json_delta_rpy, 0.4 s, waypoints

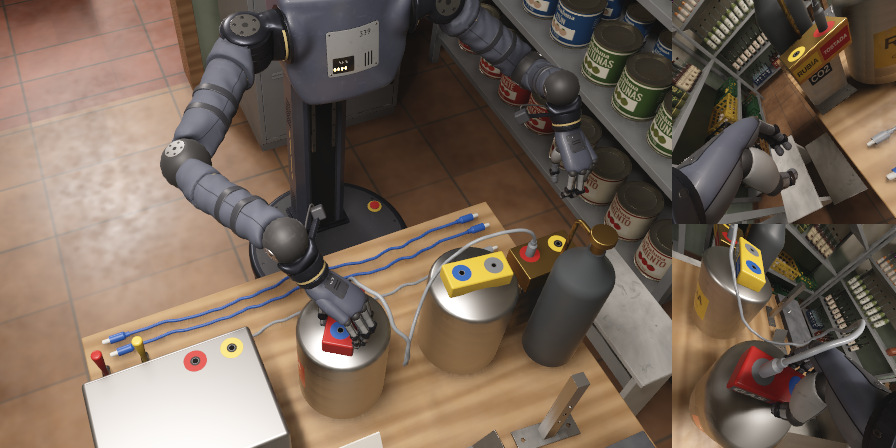R 692 -256 1039, 8 -7 -99, 68 74 0, 49, tips 9 15 124, 23 77 126, 6 80 126, -12 83 122, -26 84 109. L 509 342 956, 0 2 -100, -100 -1 0, 28, tips 15 -25 124, 24 -68 125, 6 -68 126, -10 -40 66, -22 -39 59. Base. Camera 1265 -516 2165, -56 23 -80, 38 93 1

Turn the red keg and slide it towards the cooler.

{"right": {"position": {"x": -7.0, "y": -24.3, "z": 8.9}, "rotation": {"roll": 0.2, "pitch": -0.3, "yaw": -18.9}, "grip": 0.36, "thumb": {"thumb_x": 11.1, "thumb_y": 51.9, "thumb_z": -20.7}, "index": {"index_x": -2.0, "index_y": -29.2, "index_z": -8.3}, "middle": {"middle_x": -0.7, "middle_y": -19.8, "middle_z": -5.5}, "ring": {"ring_x": 0.0, "ring_y": -7.0, "ring_z": -1.0}, "little": {"little_x": -1.0, "little_y": -5.0, "little_z": 1.0}}, "left": {"position": {"x": -1.3, "y": -2.2, "z": 2.4}, "rotation": {"roll": 0.1, "pitch": -0.1, "yaw": 0.0}, "thumb": {"thumb_x": 0.1, "thumb_y": -0.3, "thumb_z": 0.1}, "index": {"index_x": 0.0, "index_y": -0.2, "index_z": 0.0}, "middle": {"middle_x": 0.0, "middle_y": -0.2, "middle_z": 0.1}, "ring": {"ring_x": 0.0, "ring_y": -0.1, "ring_z": 0.8}, "little": {"little_x": 0.5, "little_y": -0.7, "little_z": -0.1}}, "base": {"forward": 0.4, "left": 0.0, "turn_left": 0.0}}
